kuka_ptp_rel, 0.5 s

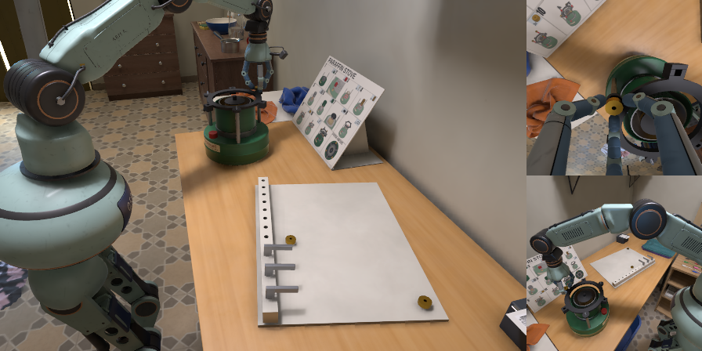R joints -35 54 52 -3 70 -168, 546 382 222, 0 0 -100, -92 -40 0, 29, tips 0 -22 147, 20 11 147, -20 11 147. Torso joints 315. Base. Camera 239 -846 644, 21 82 -53, 97 -26 -1

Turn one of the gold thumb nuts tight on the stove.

PTP_REL {A1 0.00, A2 -0.05, A3 0.09, A4 0.00, A5 -0.05, A6 0.01}
GRIP(6.5)
SET_thumb({thumb_x 0.0, thumb_y 15.3, thumb_z -7.5})
SET_index({index_x -19.3, index_y -10.8, index_z -11.1})
SET_middle({middle_x 19.1, middle_y -10.7, middle_z -11.1})
